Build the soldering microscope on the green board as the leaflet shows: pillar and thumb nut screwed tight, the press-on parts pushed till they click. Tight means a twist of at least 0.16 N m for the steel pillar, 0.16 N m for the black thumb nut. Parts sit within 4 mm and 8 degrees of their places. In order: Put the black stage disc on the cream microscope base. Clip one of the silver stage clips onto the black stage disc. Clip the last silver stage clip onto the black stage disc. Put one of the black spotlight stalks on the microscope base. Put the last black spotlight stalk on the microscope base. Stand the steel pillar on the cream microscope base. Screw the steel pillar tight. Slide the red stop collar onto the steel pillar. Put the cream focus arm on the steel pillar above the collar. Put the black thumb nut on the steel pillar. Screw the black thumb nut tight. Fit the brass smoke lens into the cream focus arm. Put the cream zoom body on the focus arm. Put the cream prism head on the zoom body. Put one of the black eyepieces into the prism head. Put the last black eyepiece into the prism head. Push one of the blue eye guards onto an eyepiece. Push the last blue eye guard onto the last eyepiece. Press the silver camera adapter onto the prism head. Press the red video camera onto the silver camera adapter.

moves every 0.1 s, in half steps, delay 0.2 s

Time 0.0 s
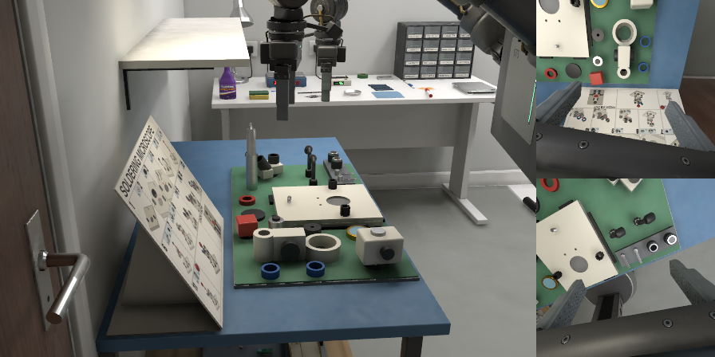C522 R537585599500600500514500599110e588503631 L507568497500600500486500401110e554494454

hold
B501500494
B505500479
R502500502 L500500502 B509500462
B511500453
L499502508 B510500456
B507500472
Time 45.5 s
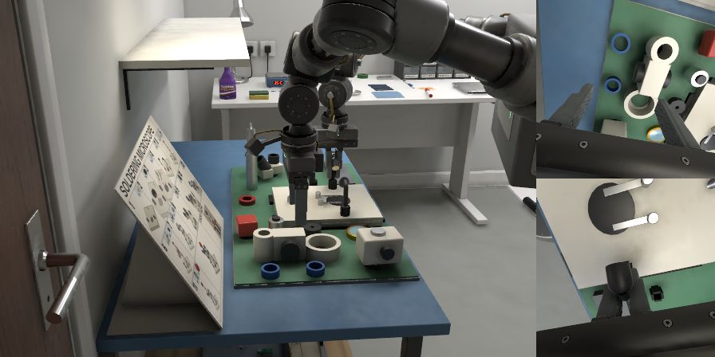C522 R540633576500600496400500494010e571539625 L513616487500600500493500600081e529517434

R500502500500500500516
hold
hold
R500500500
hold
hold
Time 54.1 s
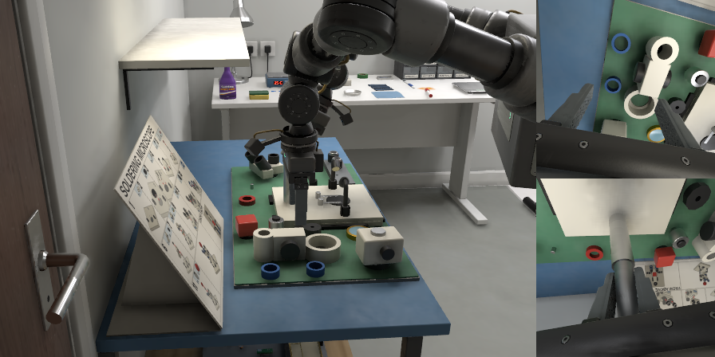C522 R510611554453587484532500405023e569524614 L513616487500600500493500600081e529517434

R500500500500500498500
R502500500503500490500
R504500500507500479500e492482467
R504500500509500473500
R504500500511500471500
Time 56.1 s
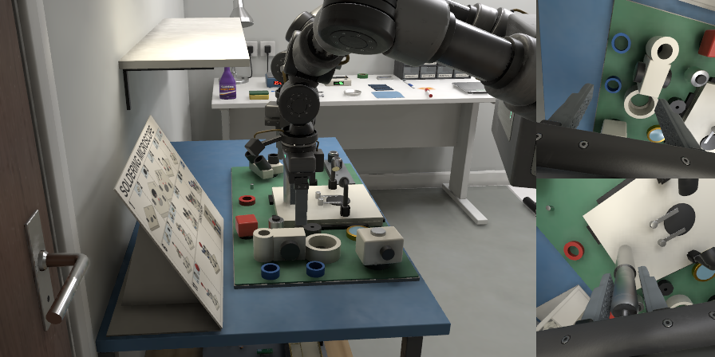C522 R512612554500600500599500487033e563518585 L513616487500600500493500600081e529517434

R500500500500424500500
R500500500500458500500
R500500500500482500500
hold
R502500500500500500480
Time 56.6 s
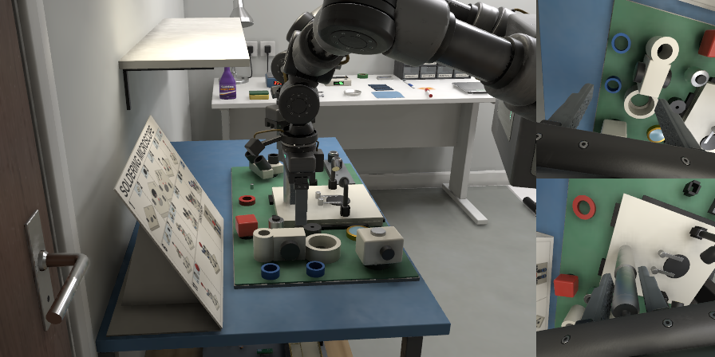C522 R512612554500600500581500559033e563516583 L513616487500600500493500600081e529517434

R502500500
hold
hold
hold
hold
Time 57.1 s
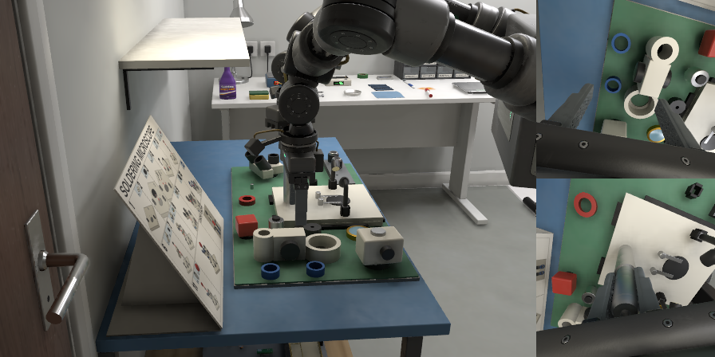C522 R512612554500600500580500560024e563516583 L513616487500600500493500600081e529517434

R500500500500546500500
R500500500500592500500
R500500502500620500500
R500500502500620500500
R500500502500622500500
R500500500500622500500
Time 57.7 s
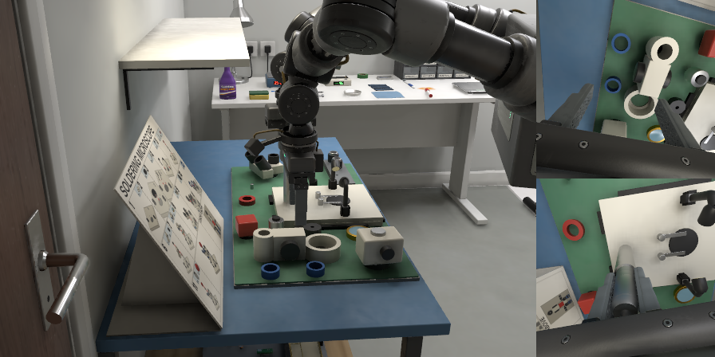C522 R512612554500600500600500506024e562519585 L513616487500600500493500600081e529517434

R502500500500622500500
R502500500500622500500e497516510
R502500500500622500500
R502500500500620500500e500502502
R502500500500622500500e502496500
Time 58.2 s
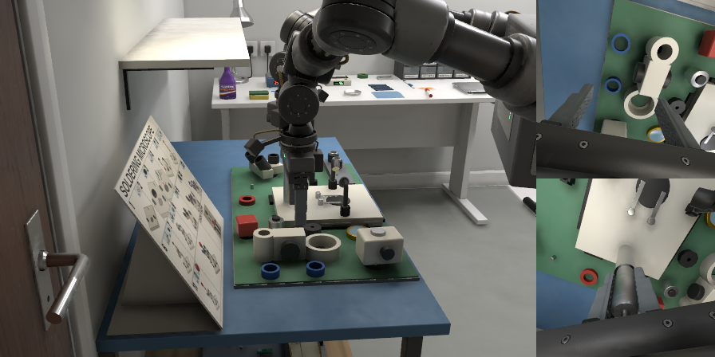C522 R511612554500600500556500417024e560526588 L512616487500600500493500600081e529517434

R502500500500622500500e502496500
R502500500500622500500e500502502
R502500500500622500500e500498500
R502500500500620500500e500500502
R502500500500622500500e500500502
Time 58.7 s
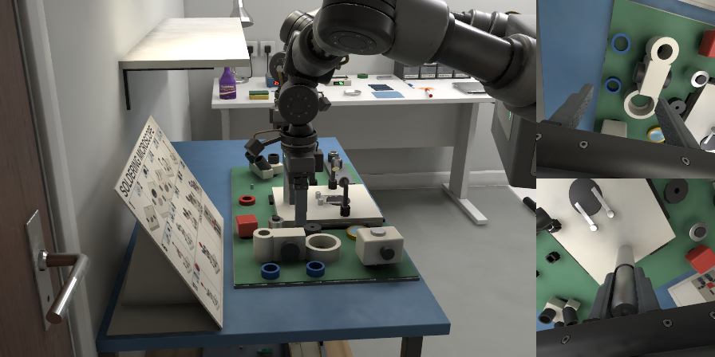C522 R511612554500600500459500409024e560526589 L512616487500600500493500600081e529517434

R502500500500622500500e500498500
R502500498500622500500e500500500
R502500498500622500500e500502500
R500500498500624500500e500500498
R500500498500622500500e500500498
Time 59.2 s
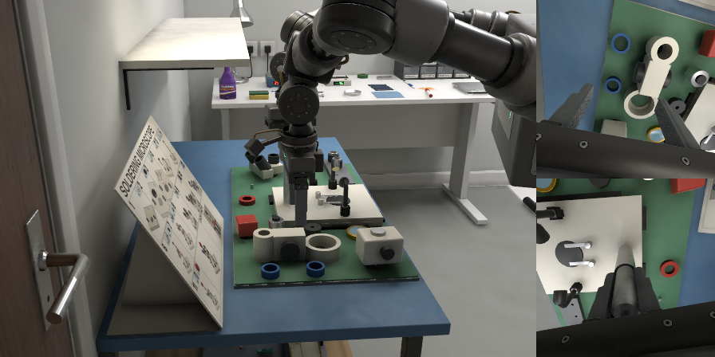C522 R512613554500600500401500487024e560526589 L513616487500600500493500600081e529517434

R500500498500622500500e500498498
R500500500500622500500e500498498
R500500500500622500500e498502498
R500500500500622500500e498502498
R500500500500622500500
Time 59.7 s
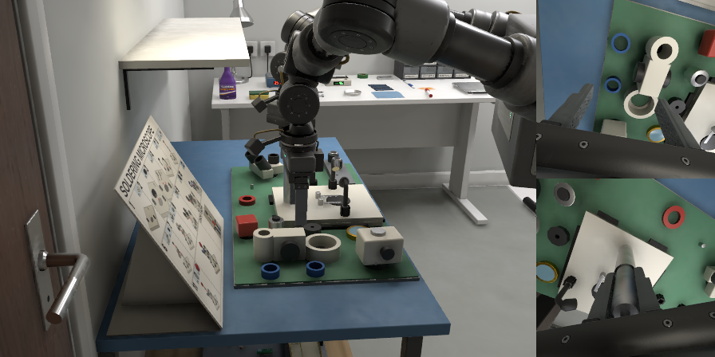C522 R512613554500600500438500578024e561526589 L513616487500600500493500600081e529517434

R500500500500622500500e498508502
R500500500500614500500
R500500500500578500500
hold
hold
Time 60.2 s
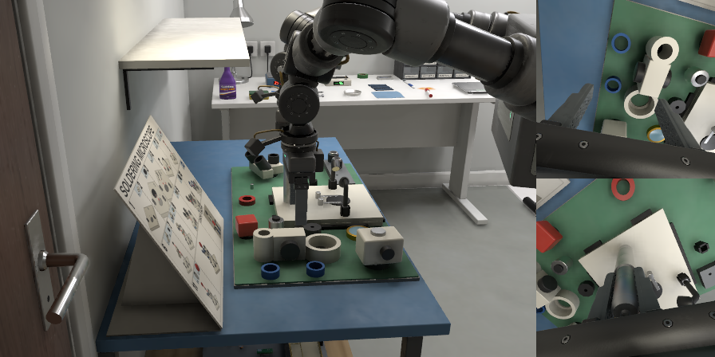C522 R512613554500600500531500595024e560528589 L513616487500600500493500600081e529517434

hold
R500500500500500500510
hold
hold
hold
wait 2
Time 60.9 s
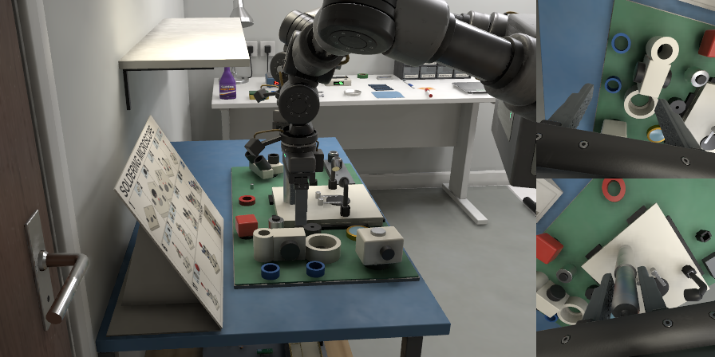C522 R512613554500600500538500593034e560529590 L513616487500600500493500600081e529517434

R500500500500476500500e503488494
R500500500500430500500
R500498500500394500500
R500498500500378500500
R500500500500376500500e508468487
R500500500500376500500
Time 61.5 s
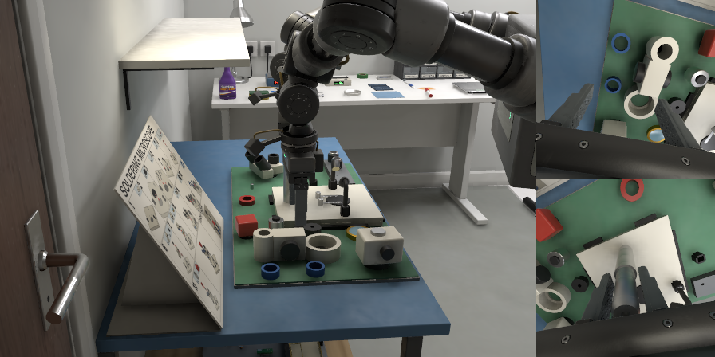C522 R512613554500600500500500600034e561526589 L513616487500600500493500600081e529517434

R502500500500374500500
R502498500500374500500
R502498500500374500500e505484491
R500498500500376500500e503492494
R500500500500374500500e500500500
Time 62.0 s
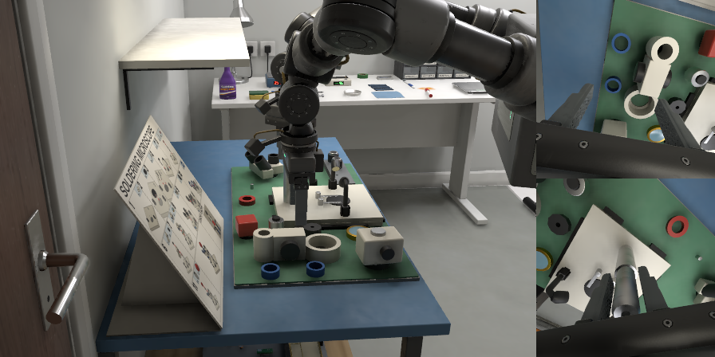C522 R512613554500600500413500550034e562519586 L513616487500600500493500600081e529517434

R498500500500376500500e500500500
R500500500500376500500e502498500
R500500500500376500500e502498500
R500500500500374500500e502500502
R500500500500376500500e500502502
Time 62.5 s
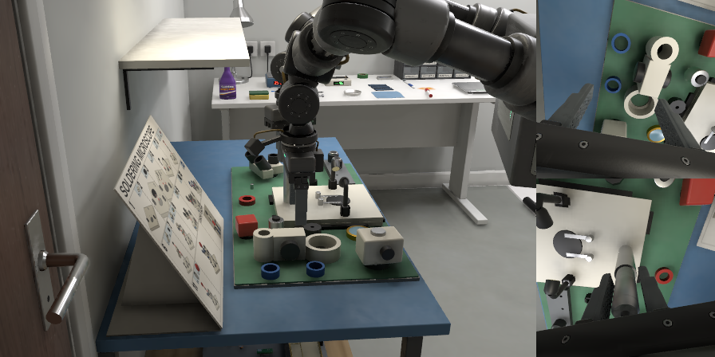C522 R512613554500600500413500450034e563518585 L513616487500600500493500600081e529517434

R500500500500376500500e500502502
R500500500500374500500e500502502
R500500500500374500500e500502502
R502500500500374500500e500502502
R500500500500374500500
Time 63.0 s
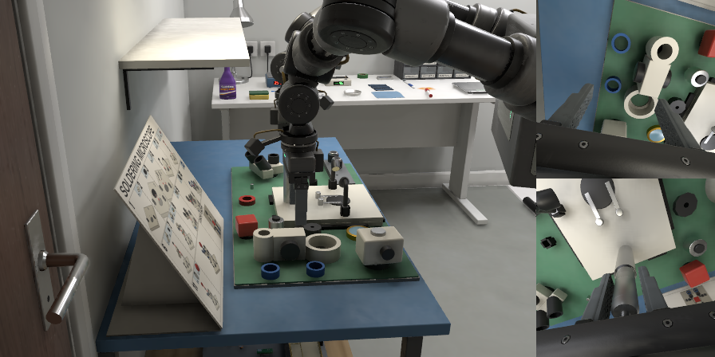C522 R512613554500600500500500400034e562518585 L513616487500600500493500600081e529517434

R500500500500376500500e502496498
R500498500500380500500e502498502
R500498500498384500500e499504506
R500500502500406500500
R500500500500444500500
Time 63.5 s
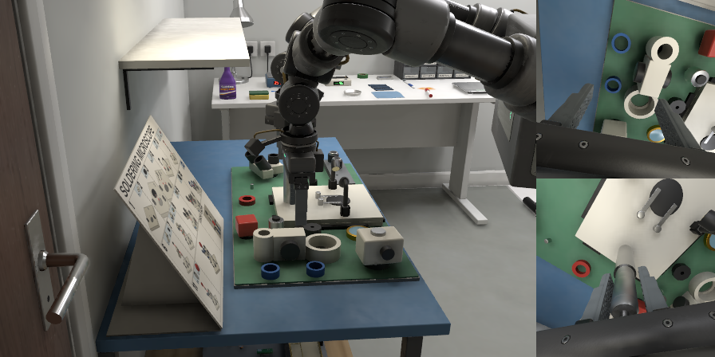C522 R512613554500600500586500449034e563518584 L513616487500600500493500600081e529517434

R502498500500474500500
hold
hold
hold
R500502500500500500480
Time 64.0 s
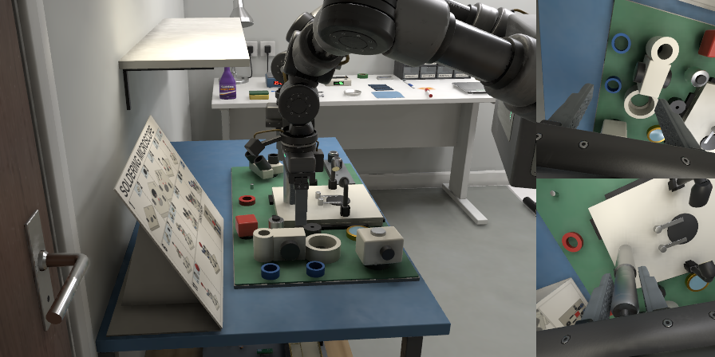C522 R512612554500600500600500493034e563517584 L513616487500600500493500600081e529517434

hold
hold
hold
hold
hold
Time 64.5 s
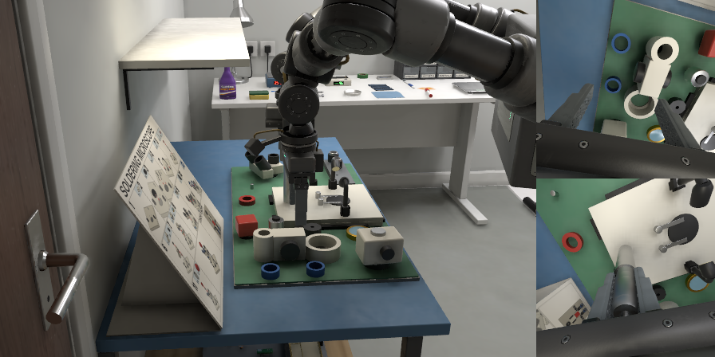C522 R512613554500600500600500493024e563517584 L513616487500600500493500600081e529517434

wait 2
R500500500500544500500
R500500500500588500500
R500500500500614500500
R500500500500616500500
R502500500500614500500
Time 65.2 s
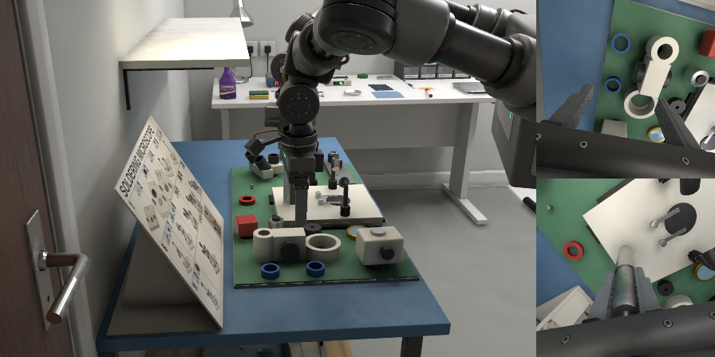C522 R512613554500600500595500468024e562519585 L513616487500600500493500600081e529517434

R502500500500616500500
R502500500500614500500
R502500500500614500500e495516505
R502500500500616500500e500502502
R502500500500616500500e500498500
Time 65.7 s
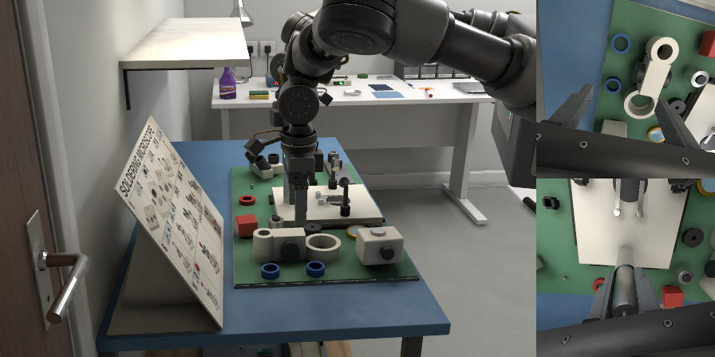C522 R512613554500600500527500404024e561526589 L512616487500600500493500600081e529517434

R502500500500614500500e500500500
R500500500500614500500e500502500
R500500500500614500500e500502500
R500500500500616500500e500498498
R500500500500616500500
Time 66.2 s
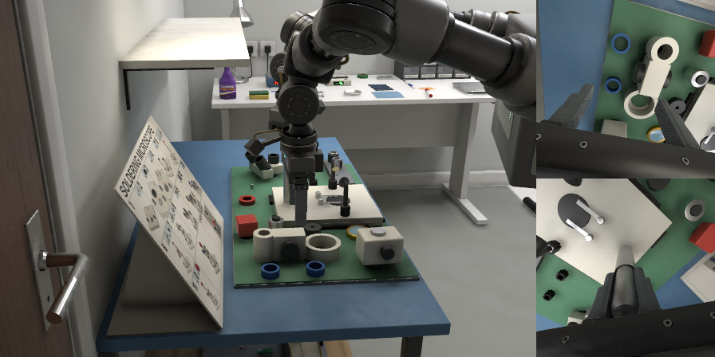C522 R512613554500600500436500423024e560526589 L513616487500600500493500600081e529517434

R500500500500616500500e500500500
R500500500500614500500e502496500
R500500500500614500500e502494498
R500500500500616500500e500500500
R500500500500616500500e500500500
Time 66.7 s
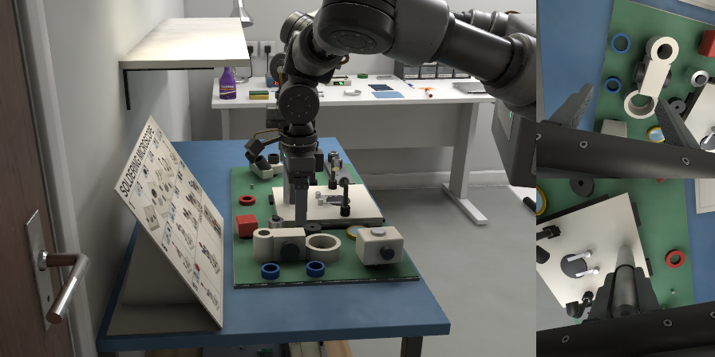C522 R512613554500600500400500510024e560526589 L513616487500600500493500600081e529517434

R500500500500616500500e500502502
R500500500500614500500e500500500
R500500500500616500500
R500500500500616500500e500502500
R500500500500616500500
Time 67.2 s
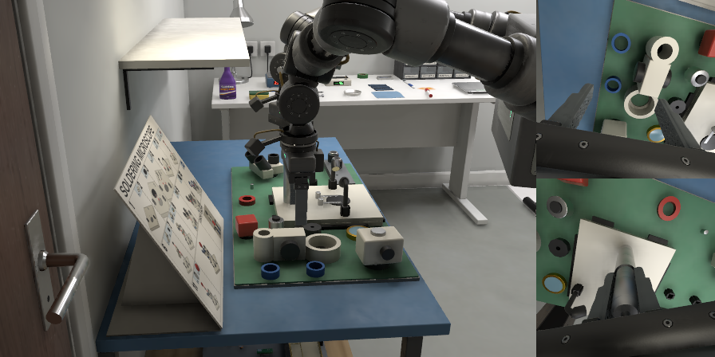C522 R512613554500600500451500587024e560527589 L513616487500600500493500600081e529517434

R500500500500608500500
R500500500500572500500
R500500500500532500500e500500500
hold
hold
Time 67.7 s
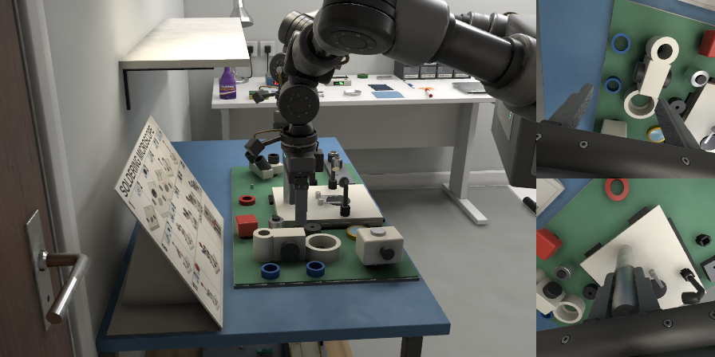C522 R512613554500600500536500593024e560530590 L513616487500600500493500600081e529517434

hold
R500500500500500500510
hold
hold
hold
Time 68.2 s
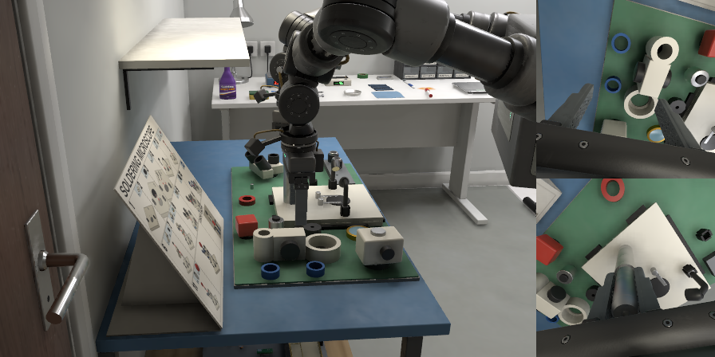C522 R512613554500600500539500592030e560529589 L513616487500600500493500600081e529517434

R502500500500474500500
R502500500500430500500
R500498500500394500500
R500498500500378500500e507470489
R500498500500374500500
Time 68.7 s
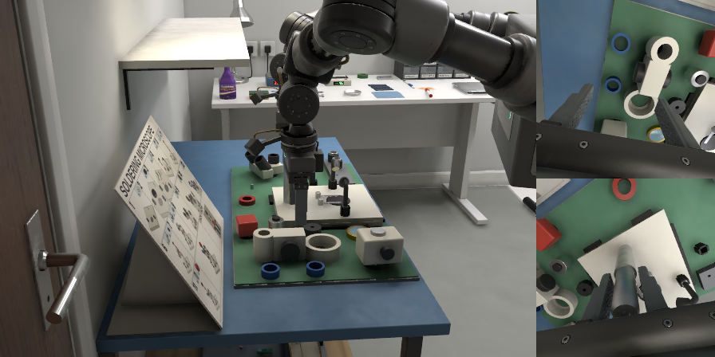C522 R512613554500600500512500599034e560528589 L513616487500600500493500600081e529517434

R500500500500376500500
R500500500500374500500
R500500500500374500500e510468485
R500498500500376500500e507476489
R500498500500376500500
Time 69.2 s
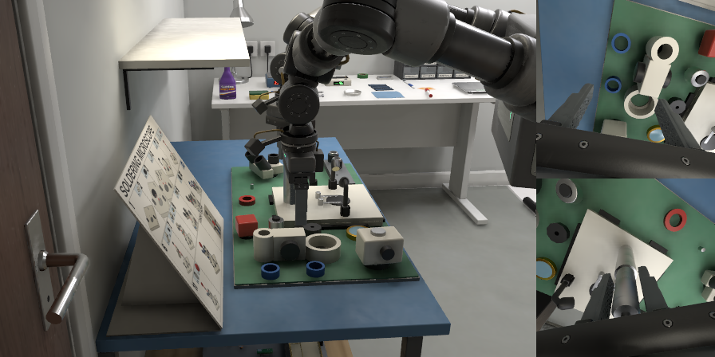C522 R512613554500600500420500560034e562522586 L513616487500600500493500600081e529517434

R500500500500376500500e502496500
R500500500500376500500e500504504
R500500500500374500500e499506508
R500500500500374500500e502502504
R500500500500374500500e502498502
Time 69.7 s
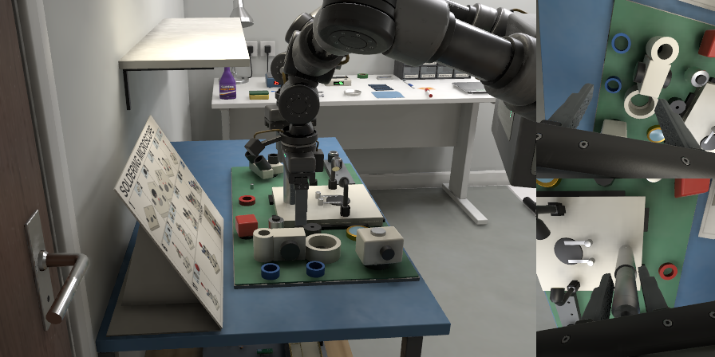C522 R512613554500600500408500461034e562518585 L513616487500600500493500600081e529517434

R502500500500374500500e502498500
R500500500500376500500e500500500
R500500500500376500500e500502502
R500498500500374500500e500498500
R500500500500374500500e502496498
